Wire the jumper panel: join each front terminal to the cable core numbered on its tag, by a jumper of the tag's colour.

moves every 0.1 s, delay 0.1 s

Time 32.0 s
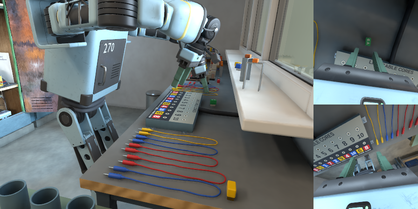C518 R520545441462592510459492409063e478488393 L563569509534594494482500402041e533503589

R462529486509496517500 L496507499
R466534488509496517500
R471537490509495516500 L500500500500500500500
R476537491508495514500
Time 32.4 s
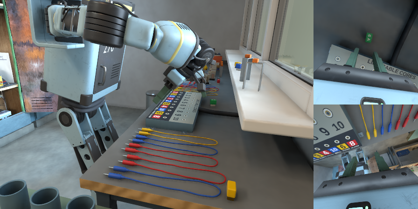C518 R502561435437576518468497405052e472500388 L561573509534594496489500401041e533506586

R482529493506497511500 L500500500
R489519496504498507500
R495509498
R498503500500499501500
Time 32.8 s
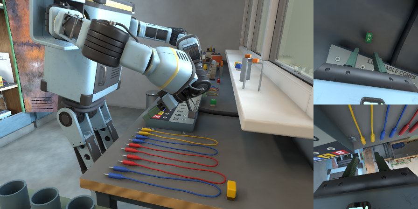C518 R496571432427565521473500404052e472507389 L561573508534594496489500401041e533506586

hold
hold
L507502499500500500496e501497497
L515503498
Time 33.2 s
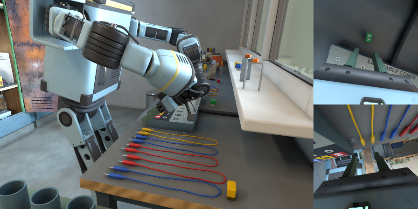C518 R495572432426564521473500404052e472507389 L561573509534594496489500401041e533506586

L521505496
L523509496
L518514497
L512516498
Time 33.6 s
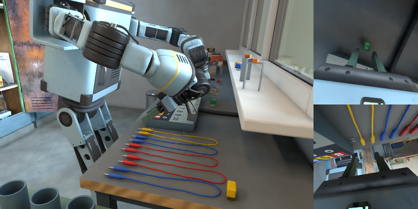C518 R495572432426564520473500404052e472507389 L569576507534594497489500401037e533506583

R500500500 L506515499
L504511500
L502506500
L501502500500500500497
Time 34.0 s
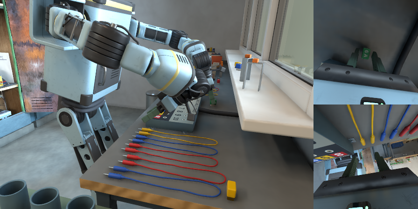C518 R495572432426564520473500404052e472507389 L572582507534594497489500401037e533510581

hold
L500499500500500500496
hold
L500500500500500500496
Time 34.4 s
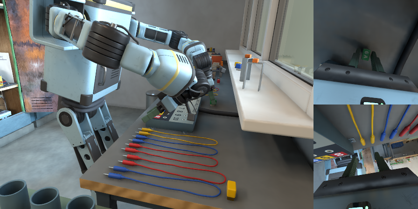C518 R495572432426564521473500404052e472507389 L573583507534594497489500401031e533510581

hold
L500500500500500500496
hold
L500500500500500500496
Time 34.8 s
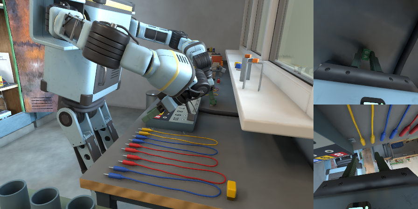C518 R495572432426564521473500404052e472507389 L573583507534594497489500401023e533510581

hold
L500500500500500500496
hold
L500500500500500500496
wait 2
L500495500
L500488500
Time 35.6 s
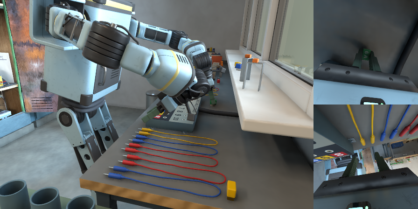C518 R495572432426564521473500404052e472507389 L573583507534594496489500401019e533510581

L500475500e502484503
L499463500e503478504
L499454500e503475505
L499453500e503477504
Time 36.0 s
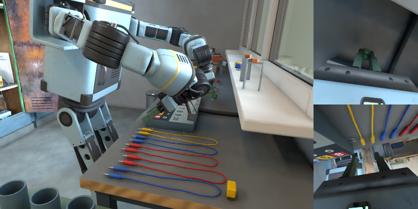C518 R495572432426564521473500404052e472507390 L573572507534594496489500401019e534504582

L500450499e502476503
L500451499e501475502
L501451499e501475501
Re501497500 L503454499e500478499
